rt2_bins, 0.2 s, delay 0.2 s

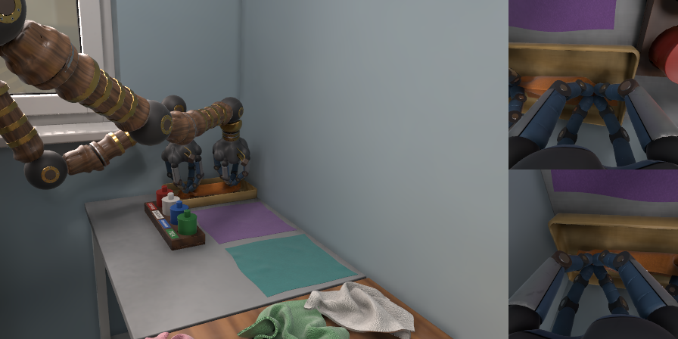R 868 152 837, 21 22 -95, -53 84 8, 6, tips 0 -13 179, 11 -2 178, -1 13 178, -12 2 178. L 713 197 830, 18 2 -98, -84 -52 -17, 8, tips 0 15 177, 13 1 177, -1 -13 177, -13 0 177. Base. Camera -47 -1023 1341, 63 72 -30, 76 -65 3

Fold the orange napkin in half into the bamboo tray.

0 128 126 124 125 129 128 255 128 128 128 128 128 128 128 128 128 128 128 128 128 126 124 126 129 128 255 128 128 128 128 128 128 128 128 128 128 128 128 128 128 128
